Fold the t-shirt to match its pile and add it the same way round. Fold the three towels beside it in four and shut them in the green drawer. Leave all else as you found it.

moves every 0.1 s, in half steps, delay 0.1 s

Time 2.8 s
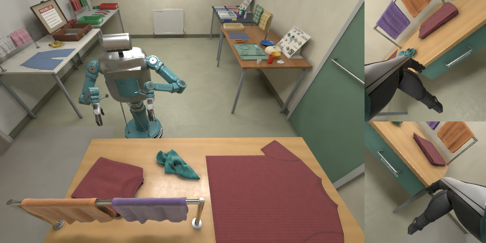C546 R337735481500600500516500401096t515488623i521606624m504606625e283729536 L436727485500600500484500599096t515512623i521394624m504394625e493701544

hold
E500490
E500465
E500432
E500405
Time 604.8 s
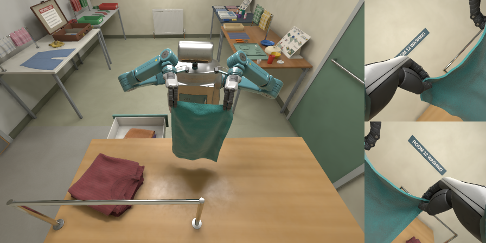C546 R490619388503588453504453412000t516541623i520556624m504554623e425626444 L546619383489588455521547586000t516460624i521446625m504447624e616629433

hold
hold
hold
hold
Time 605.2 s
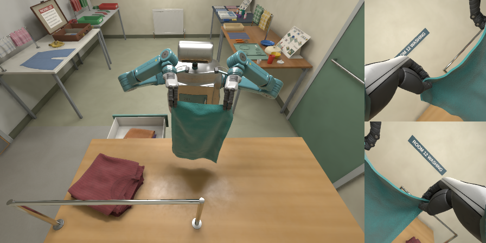C546 R490619388503588453504453412000t516541623i520556624m504554623e425626444 L546619383489588455521547586000t516460624i521446625m504447624e616629433

hold
hold
B500500504
B500500511
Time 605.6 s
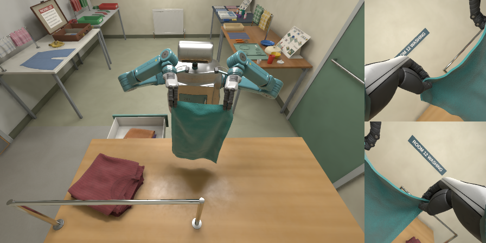C546 R490619388503588453505453412000t516541623i520556624m504554623e426626444 L547619384489588455520547586000t516460624i521446625m504447624e617629434

L500500500 B501500518
B503500525
B504500533
B504501540
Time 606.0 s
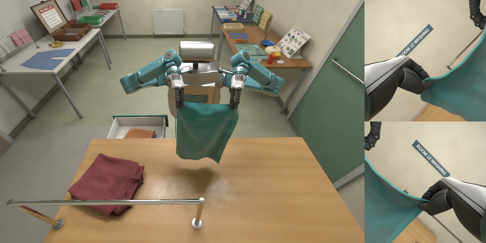C546 R498619386506588453510453412000t516541623i520556624m504553623e429626439 L555619385492588454515547587000t516460624i521446625m504447624e621629438

B504501546
B504501551
B505500557
B506500562
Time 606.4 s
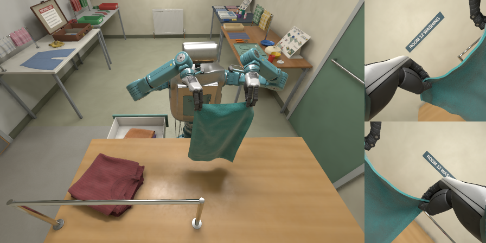C546 R518619382513588455523453415000t517541623i520556624m504553623e442626425 L574619389499588453502547588000t516460623i521446625m504447624e631629451

B506501567
B507501571
B507501574
B507501577
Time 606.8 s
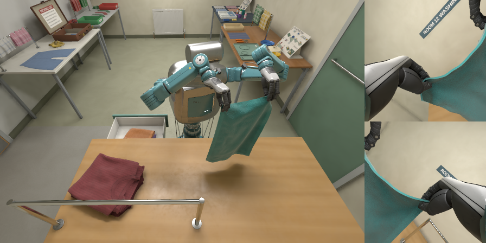C546 R548619382522588459541453422000t517542623i520556624m504553623e463626408 L601619401509588454483547587000t515460623i521446625m504447624e643629472

B507501579
B507501581
B507501581
B508501581
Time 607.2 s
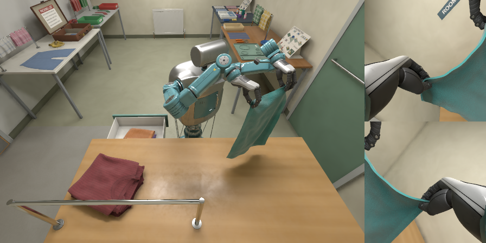C546 R581619389531588465559453434000t517542623i520556624m504553623e492626394 L628619421520588458462547580000t515460623i521446625m504447624e650629500

B508501580
B507502579
B507502577
B507501575
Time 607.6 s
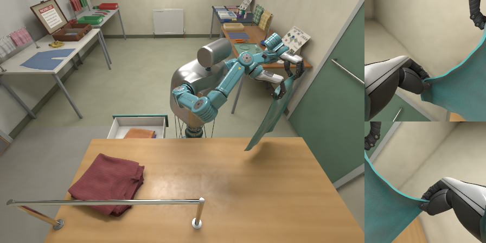C546 R615619408540588475575453453000t517542623i520556624m504553623e532626387 L651619451531588465442547566000t515460623i521446625m504447624e650629537

B507500571
B506501567
B506501562
B505501557
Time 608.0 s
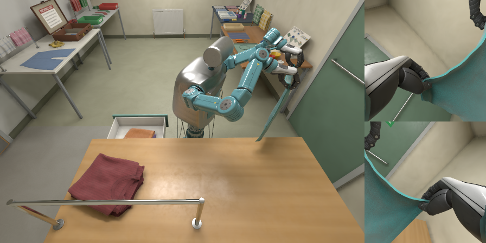C546 R636619427544588484583453470000t517542623i520556624m504553623e559626389 L662619477538588472429547553000t515460623i521446625m504446624e644629561

B505500552
B504500546
B503500539
B503501533
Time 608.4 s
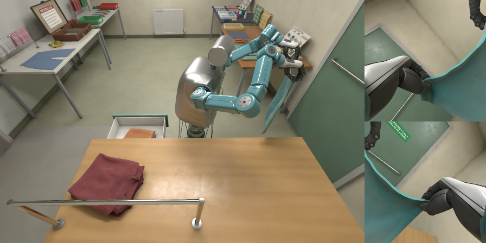C546 R647619441546588490586453481000t517542623i520556624m504553622e574626393 L667619494541588477423547543000t515460623i521446625m504446624e638629573

B503501526
B502500518
B501500511
hold
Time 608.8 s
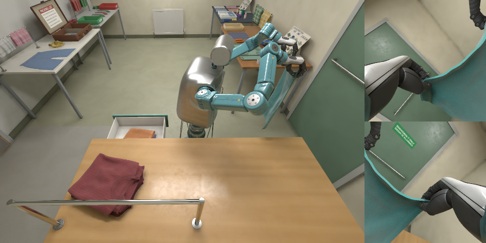C546 R653619450546588493587453487000t517542623i520556624m504553622e585626397 L668619504542588480420547537000t515460623i521446625m504446624e633629582

hold
hold
hold
hold
